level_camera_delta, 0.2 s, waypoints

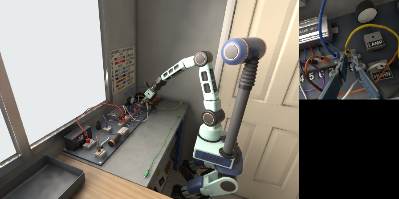R -54 604 1267, -54 81 22, 38 0 92, 12. Base. Camera 678, 1 40 91, 100 -3 0

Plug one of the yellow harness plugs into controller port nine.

R500505500500500500488 B500500500
